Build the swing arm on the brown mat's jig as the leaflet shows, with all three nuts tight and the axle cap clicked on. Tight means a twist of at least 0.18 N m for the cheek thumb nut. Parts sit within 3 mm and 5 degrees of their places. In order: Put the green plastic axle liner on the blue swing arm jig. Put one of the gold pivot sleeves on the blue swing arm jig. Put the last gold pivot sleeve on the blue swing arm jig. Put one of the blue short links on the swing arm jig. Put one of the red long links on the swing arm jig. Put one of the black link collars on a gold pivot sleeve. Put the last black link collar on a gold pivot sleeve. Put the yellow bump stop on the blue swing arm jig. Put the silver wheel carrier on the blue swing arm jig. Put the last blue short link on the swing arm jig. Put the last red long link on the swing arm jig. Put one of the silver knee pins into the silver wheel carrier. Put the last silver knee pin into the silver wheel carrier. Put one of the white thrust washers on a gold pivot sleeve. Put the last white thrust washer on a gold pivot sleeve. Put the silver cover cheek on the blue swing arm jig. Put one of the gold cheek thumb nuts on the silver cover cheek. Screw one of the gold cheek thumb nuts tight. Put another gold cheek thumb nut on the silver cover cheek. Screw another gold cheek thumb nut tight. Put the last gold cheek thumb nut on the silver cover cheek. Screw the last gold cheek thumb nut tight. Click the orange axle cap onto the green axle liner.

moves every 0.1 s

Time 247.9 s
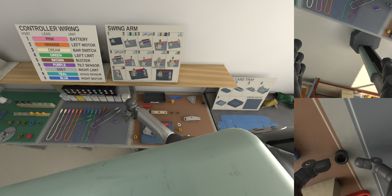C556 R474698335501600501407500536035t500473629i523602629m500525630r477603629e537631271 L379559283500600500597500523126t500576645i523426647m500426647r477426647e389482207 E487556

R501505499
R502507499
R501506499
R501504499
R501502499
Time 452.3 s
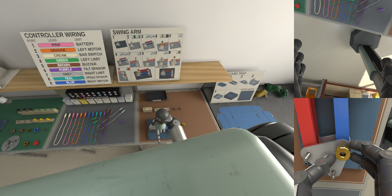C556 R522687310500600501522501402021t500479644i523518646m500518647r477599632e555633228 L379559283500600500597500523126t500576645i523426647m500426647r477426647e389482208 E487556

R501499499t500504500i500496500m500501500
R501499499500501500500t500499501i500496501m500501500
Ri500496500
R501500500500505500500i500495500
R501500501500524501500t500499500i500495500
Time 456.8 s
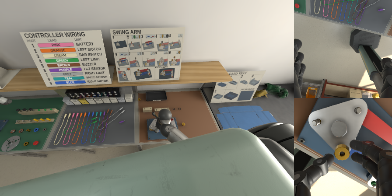C556 R526686309500600500564500577029t500475645i523521646m500522646r477590639e580632241 L379559283500600500597500523126t500576645i523426647m500426647r477426647e388482208 E487556

R502499502501450500500t500501500r500511492
R502499503501449500500r500509493
R501500503501449500500
R501500503501449500500
R500500503500449500500
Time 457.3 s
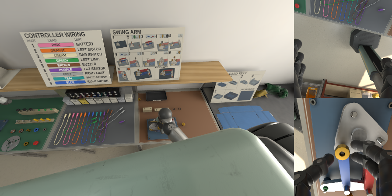C556 R526686311500600501473499596028t500476645i523521646m500522646r477602630e575633235 L379559283500600500597500523126t500576645i523426647m500426647r477426647e388482208 E487556

R499501502500449500500
R499501501500453500500
R500500501500471500500
R501500500501490500500
hold
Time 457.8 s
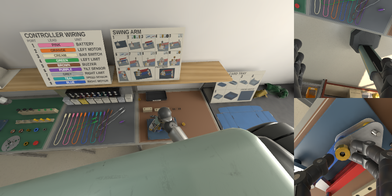C556 R526687312500600501420500560028t500476645i523521646m500522646r477602630e571633233 L379559283500600500597500523126t500576645i523426647m500426647r477426647e388482208 E487556

hold
hold
hold
R500499500
hold
hold
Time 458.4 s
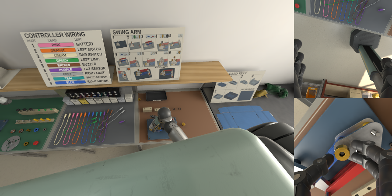C556 R525687312500600501420499560028t500476645i523521646m500522646r477602630e571633233 L379559283500600500597500523126t500576645i523426647m500426647r477426647e388482208 E487556

hold
R501500500t500503500i500497500m500497500
R501500500499500500500t500504500i500496500m500496500
R501499500499501500500t500504500m500496500
Rt500504500i500496500m500496500
R501500499t500504500i500496500m500496500
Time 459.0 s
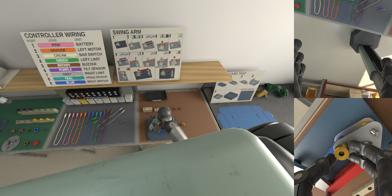C556 R525687312500600500421500561020t500480645i523517646m500517646r477602630e570633234 L379559283500600500597500523126t500576645i523426647m500426647r477426647e388482208 E487556

Rt500499500i500496500m500496500
R501500499500501500500i500496500m500495500
R501500499500505500500i500496500m500501500
R502500498500522500500i500496500m500501500
R503500497500541500500i500496500e514500508
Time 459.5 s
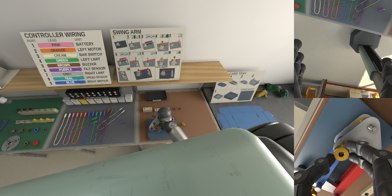C556 R526687312500600500437500578021t500478645i523511646m500517647r477602630e571633234 L379559283500600500597500523126t500576645i523426647m500426647r477426647e388482208 E487556

R503499496500549500500t500505498i500498499m500495498
R503499496500551500500t500514495i500493497m500488496r500495504
R502499496500551500500t500522491i500488494m500482493r500494505
R501499496500551500500t500522490i500486493m500481492r500494505
R500499496500551500500t500515494i500492496m500485494r500494505
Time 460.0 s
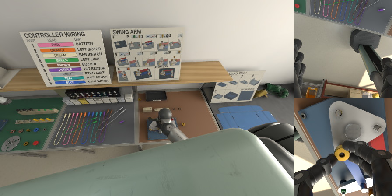C556 R526687310500600500528500596015t500482644i523508645m500515646r477596634e578633239 L379558283500600500597500523126t500576645i523426647m500426647r477426647e388482208 E487556

R500499496500548499500r500493505
R500499498500530500500t500517493i500491496m500484494r500493505
Rt500519492i500489495m500481493r500493504
R501499499500502500500t500520491m500481492r500493504
Rr500494504
